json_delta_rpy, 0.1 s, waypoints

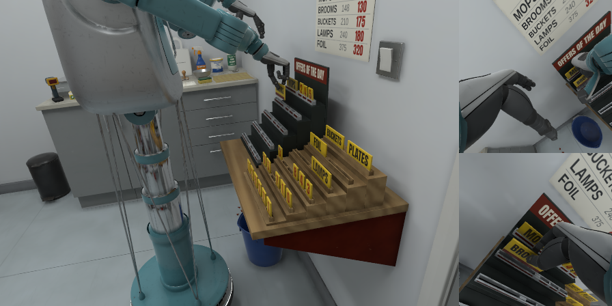R 513 62 222, 9 -1 -100, 99 -10 9, 0, tips 15 39 124, 17 54 125, 7 44 66. L 432 221 397, 0 0 -100, -100 0 0, 96, tips 15 12 123, 21 -106 124, 4 -106 125. Base. Camera 164 -1015 479, 11 90 -42, 98 -16 -9

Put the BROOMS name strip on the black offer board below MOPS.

{"right": {"position": {"x": 0.0, "y": 0.1, "z": -3.0}, "rotation": {"roll": 0.2, "pitch": -0.1, "yaw": 0.1}, "thumb": {"thumb_x": 0.8, "thumb_y": 5.1, "thumb_z": -1.4}, "index": {"index_x": 0.9, "index_y": -4.3, "index_z": -1.2}, "middle": {"middle_x": 0.0, "middle_y": 0.0, "middle_z": -0.2}}, "left": {"position": {"x": -0.3, "y": -0.9, "z": 0.8}}, "base": {"forward": 0.4, "left": 0.6, "turn_left": 0.0}}
